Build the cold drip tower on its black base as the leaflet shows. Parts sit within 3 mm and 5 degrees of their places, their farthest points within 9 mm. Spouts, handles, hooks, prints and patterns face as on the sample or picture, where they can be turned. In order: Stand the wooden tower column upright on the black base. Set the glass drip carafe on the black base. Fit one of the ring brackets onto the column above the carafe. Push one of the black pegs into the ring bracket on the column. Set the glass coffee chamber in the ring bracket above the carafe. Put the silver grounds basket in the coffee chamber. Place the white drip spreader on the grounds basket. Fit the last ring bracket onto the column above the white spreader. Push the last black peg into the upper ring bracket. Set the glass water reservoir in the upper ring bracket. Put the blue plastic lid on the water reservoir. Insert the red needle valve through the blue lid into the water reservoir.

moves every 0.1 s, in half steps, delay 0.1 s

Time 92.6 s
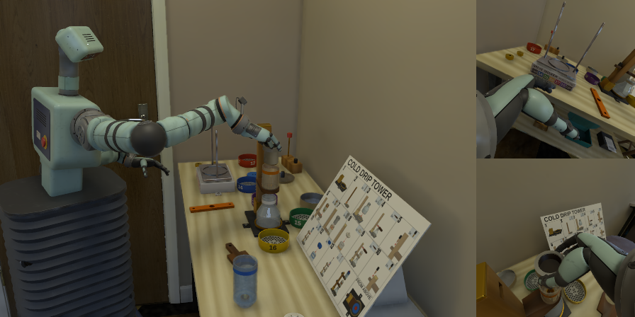C521 R532619595545573551572504430035t513506604i513570605m506538553e447592533 L425675673558539429426489434081t513510603i518411604m503410605e312679695

R496500501
R497504502
R497506502
R494506502
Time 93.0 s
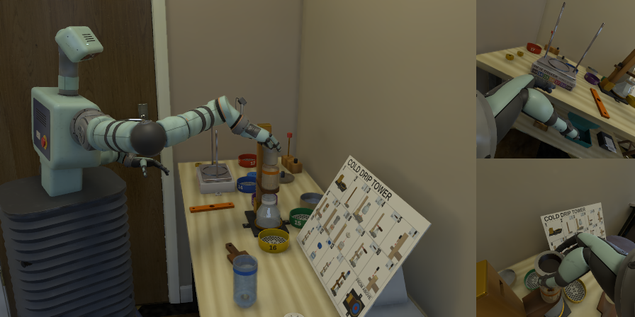C521 R532620595545573551572504430035t513506604i513570605m506538553e447592533 L425674673558539429426489434081t513510603i518411604m503410605e312679695

R494508502
R496508501
R497506500
R497506500
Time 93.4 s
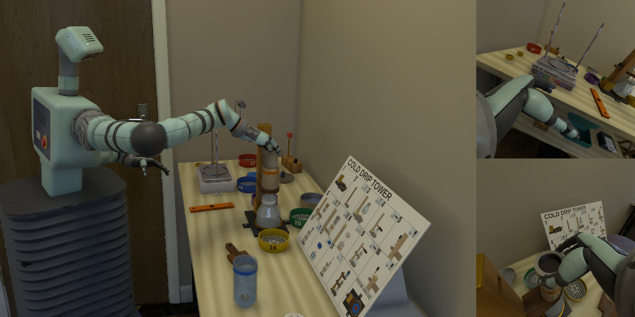C521 R532622596545573551572504430035t513506604i513570605m506538553e447593533 L425674673558539429426489434081t513510603i518411604m503410605e312679695

R496506501
R496506501
R496506501
R497506502
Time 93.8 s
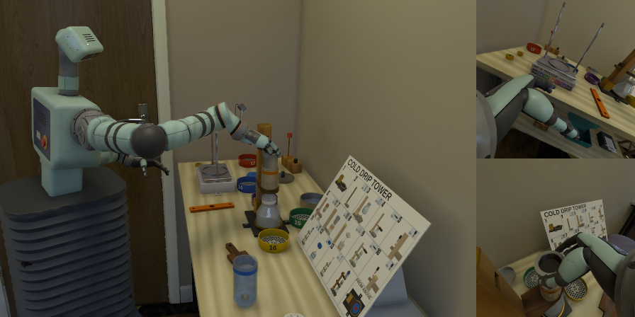C521 R532624596545573551572504430035t513506604i513570605m506538553e448594532 L425674673558539429426489434081t513510603i518411604m503410605e312679695

R498506501
R497508500
R496508501
R496506501
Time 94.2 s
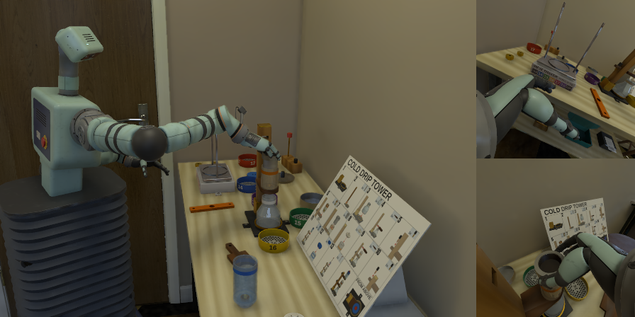C521 R532627596545573551572504430035t512506604i513570605m506538553e448596532 L425674673558539429426489434081t513510603i518411604m503410605e312679695

R497506500
R497508500
R496506501
R496506501
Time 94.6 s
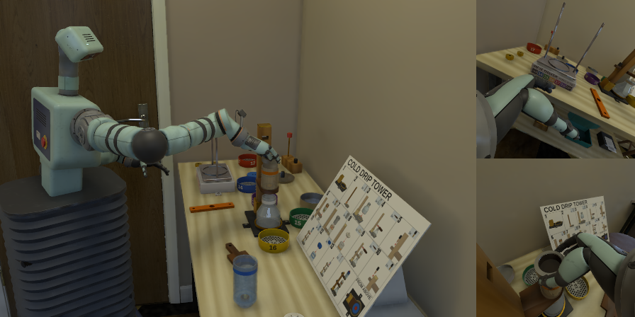C521 R532629596545573551572504430035t512506604i513570605m506538553e448597532 L425674673558539429426489434081t513510603i518411604m503410605e312679695

R496508501
R496506501t503517499
R497506500
R497506500
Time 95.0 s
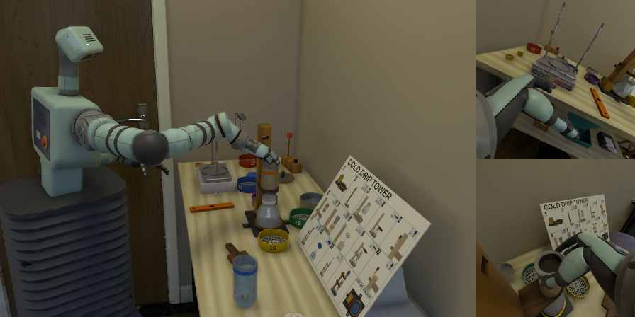C521 R532632596545573551572504430035t512506604i513570605m506538553e448599532 L425674673558539429426489434081t513510603i518411604m503410605e312679695

R497502502
hold
R496496501
hold
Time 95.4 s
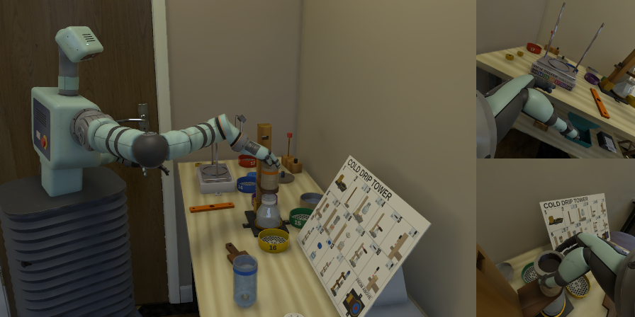C521 R532634596545573551572504430035t514506605i513570606m506538553e448600532 L425674673558539429426489434081t513510603i518411604m503410605e312679695

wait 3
Rt500510500i500490499
R496494501t500501500i500499500
Rt500499500i500501500
R494494499t501499500i501501500
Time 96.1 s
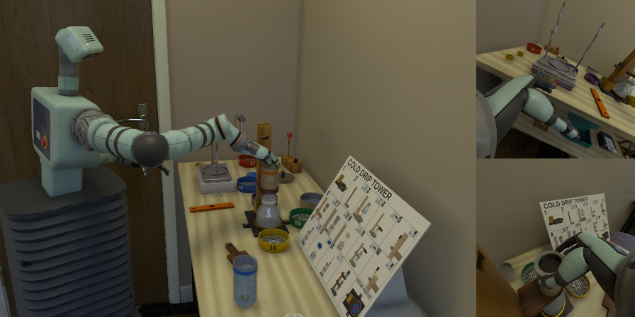C521 R531633596545573551572504430036t513506605i513570605m506538553e448600532 L425674673558539429426489434081t513510603i518411604m503410605e312679695

R494494499t501498500i501502500
R493492498t501498500i500502500
R487480490t500493500i500509500m500499503
R480468480t499493500i499509500m500499506
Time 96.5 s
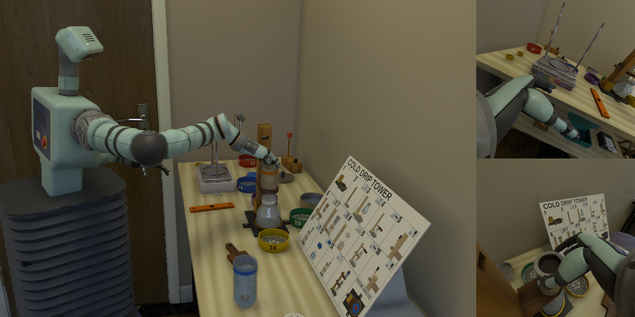C521 R531633596545573551572504430039t514503605i514573605m506538553e448599532 L425674673558539429426489434081t513510603i518411604m503410605e312679695

R476462478m500499506
R477466480m500500505
R486478488m500500504
hold
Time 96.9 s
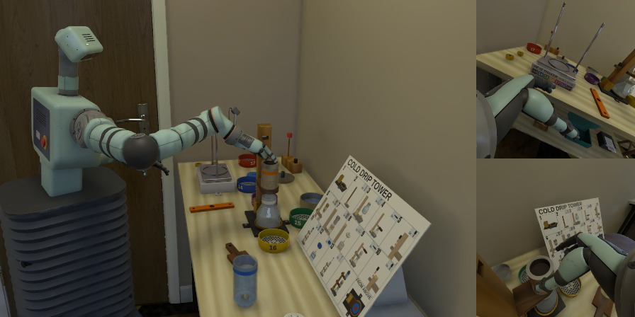C521 R527626591545573551572504430050t513496605i513582605m506536559e443600528 L425674673558539429426489434081t513510603i518411604m503410605e312679695

hold
hold
hold
hold
B499497500
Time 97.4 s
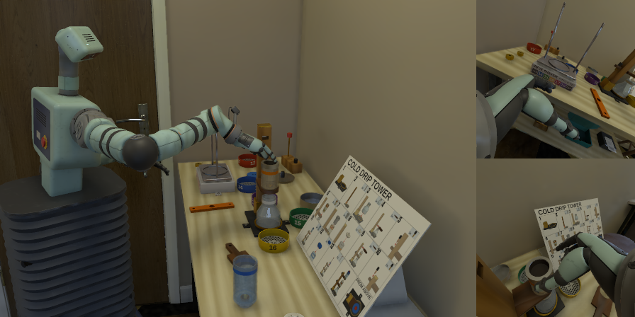C521 R527626591545573551572504430051t513496605i513582605m506536562e443600528 L425674673558539429426489434081t513510603i518411604m503410605e312679695

B495490500
B490480500
B484469500
B480459499
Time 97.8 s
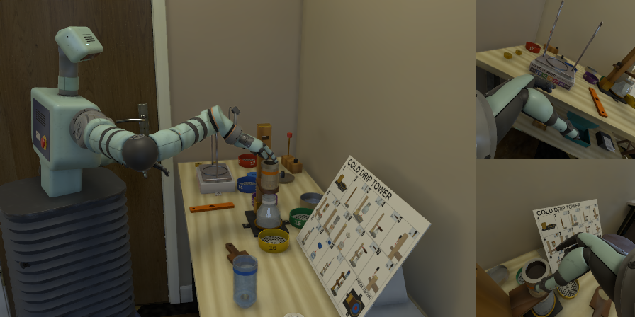C521 R527625587545574550572503430051t513496605i513582605m506536562e443600523 L426675670558538428426489434081t513510603i518411604m503410605e312679690

B476452499
B474447499
B472444500
R498496501 B471443500
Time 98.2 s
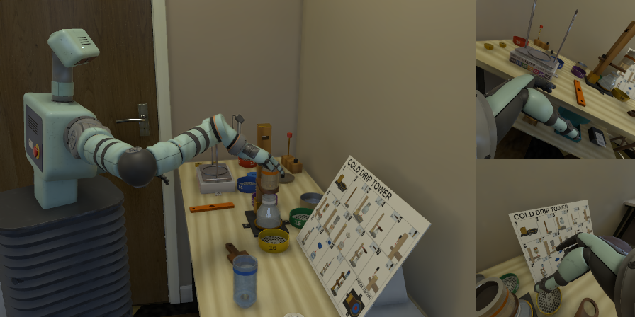C521 R530626563545573551571504430051t513496605i513582605m506536562e446601500 L429674646558539429426489434081t513510603i518411604m503410605e316679668

B472444499
B474447499
B476452500
B479459500
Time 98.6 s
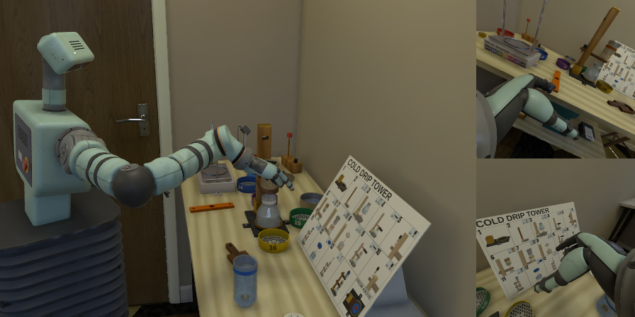C521 R534626535545573551571504430051t513496605i513582605m506536562e450600473 L433674618558539429426489434081t513510603i518411604m503410605e320679641

B484467499
B489478499
B495489500
hold
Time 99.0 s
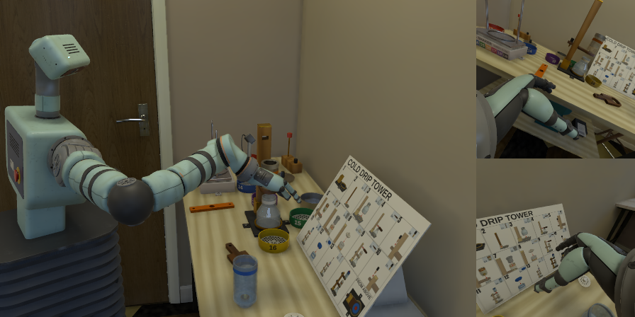C521 R536626519545573551571504430051t513496605i513582605m506536562e452600457 L435674602558539429426490434081t513510603i518411604m503410605e322678625

hold
hold
hold
hold
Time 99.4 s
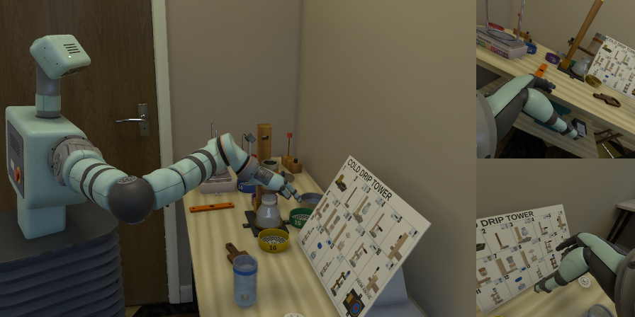C521 R536625519545574550571504430051t513496605i513582605m506536562e452600456 L435675602558538428426489434081t513510603i518411604m503410605e322679624

hold
hold
hold
R495514484498500501500t500503500i500497500
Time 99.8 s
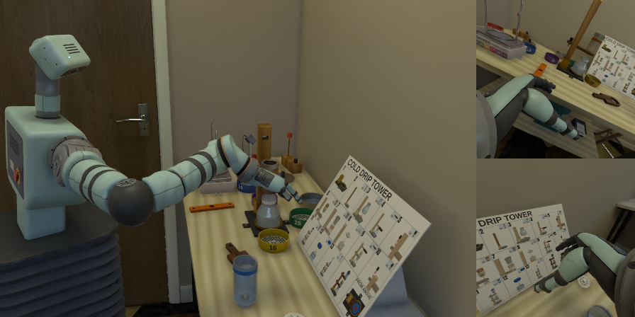C521 R536626518545573551571504430051t513496605i513582605m506536562e452600456 L436674601558539428426489434081t513510603i518411604m503410605e322679624

R494534459497500502500t500509500i500491500
R494554439496500501500t500511500i500489500
R493566428496500501500t500501500i500499500
R493572425494500502500t500506500i500494500m500500499
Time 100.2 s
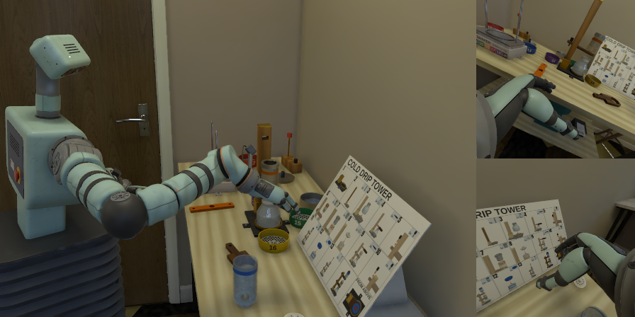C521 R536631513544575549571504430042t513502605i513576606m506536562e447609453 L436674602558539428426489434081t513510603i518411604m503410605e322679624

R496574425492500503500t500503500i500496500m499500500
R497574427494500502500t500503500i500497500e460536488
R497576427494500502500t500502500i500499500m500500501
R493574425494500502500t500503500i500495500m501500500
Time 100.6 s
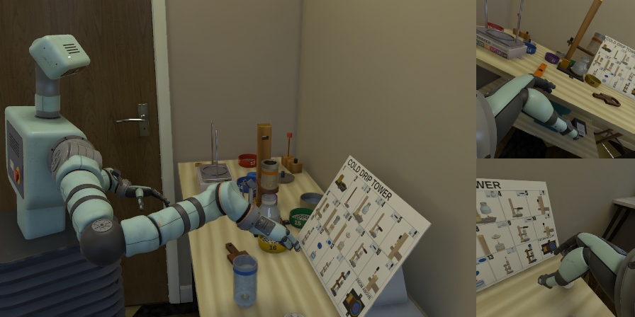C521 R535650494543578546572502430033t513507605i513570606m505536562e438620449 L436674602558539428426489434081t513510603i518411604m503410605e322679624

R492570423494500502500t500500499i500499500
R487566424492500503500t500502500i500498500
R486562433t500500499i500502500m499500500
R496552462497500502500t500501500
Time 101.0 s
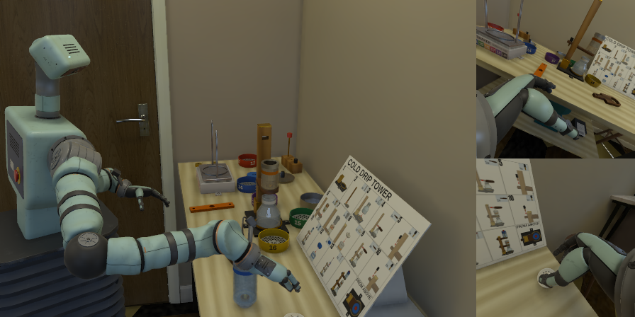C521 R535665479541580543572500431031t513509604i513568606m506536562e430626447 L436674602558539428426489434081t513510603i518411604m503410605e322679624

R506540495
R508520507
hold
hold
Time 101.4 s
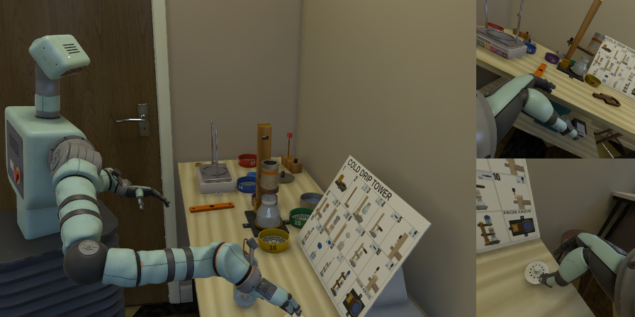C521 R535677472540582542572500431030t513510604i513569606m505536562e430630448 L436674602558539428426489434081t513510603i518411604m503410605e322679624

Rt500499500
R498498501t500503500i500498500
R505510506t500505500i500496500
R511524514i500495500
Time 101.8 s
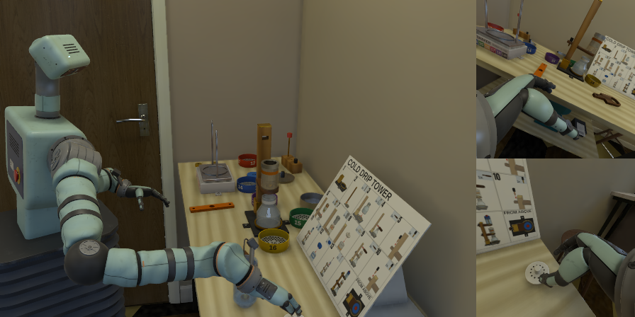C521 R535677473540582541572500431030t513510604i513569606m505536562e430630449 L435674602558539428426489434081t513510603i518411604m503410605e322679624

R515530516t500504500i500495500
R516530518t500504500i500494500
R512526516499502498500t500504500i500494500
R509520511t500504500i500493500
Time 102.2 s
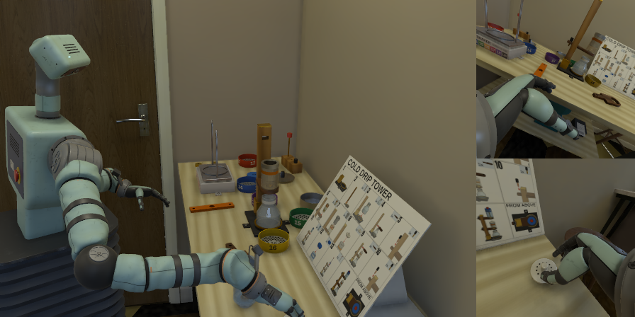C521 R538683476540582542572500431022t513515604i513563606m505536562e434636452 L436674602558539428426489434081t513510603i518411604m503410605e322679624

R502508506t500504500i500493500e506504505
R498500501t500504500i500493499
Rt499504500i500493499
Rt499504500i500494500
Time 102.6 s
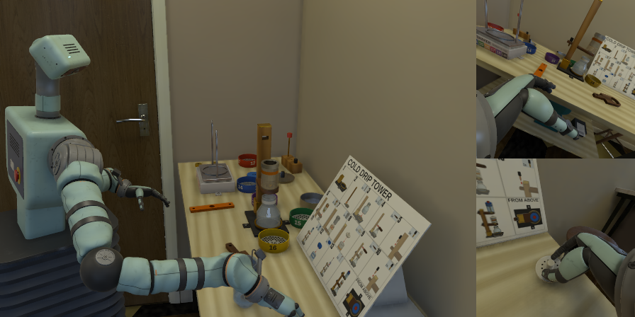C521 R540687477540582541572499430014t513519604i513556606m505536562e435638454 L436674602558539428426489434081t513510603i518411604m503410605e322679624

Rt500504500
Rt500504500i500495500
Rt500505500i501494500
Rt500501500i500496500
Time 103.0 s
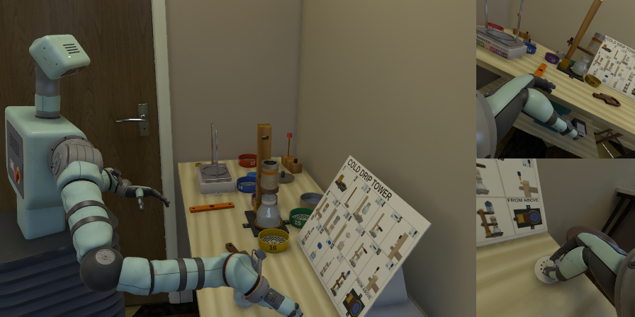C521 R540687477540582541572499430006t513524605i513549606m505536562e435638454 L436674602558539428426489434081t513510603i518411604m503410605e322679624

Rt500506498i501494497
Rt501511497i502489495m501500498
Rt502515495i503487494m501500497
Ri502488495
